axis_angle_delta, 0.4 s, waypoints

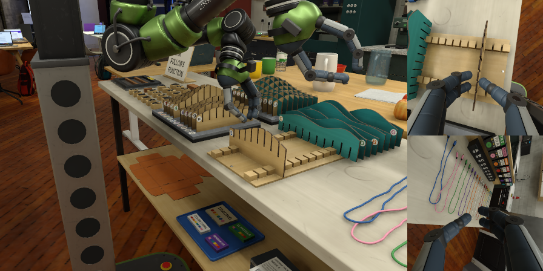R 336 -490 286, 56 -58 -59, 41 -42 81, 12, tips 0 -15 145, 12 14 147, -12 14 147. L 312 -203 123, 23 -35 -91, -96 -21 -16, 12, tips 0 15 145, 12 -14 147, -12 -14 146. Base. Camera -100 -905 381, 35 86 -36, 92 -38 -1

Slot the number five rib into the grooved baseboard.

right position: 0.0 0.1 0.0; rotation: -0.82 -0.56 0.09 0.1; gripper: 1.3; thumb: 0.0 0.0 0.0; index: 0.0 0.1 0.0; middle: 0.0 0.1 0.0
left position: -0.1 0.1 -3.3; rotation: -0.28 -0.12 -0.95 0.9; gripper: 1.1; thumb: 0.0 -0.2 0.0; index: 0.0 0.2 0.0; middle: 0.0 0.2 0.0
base: 0.0 0.0 0.0
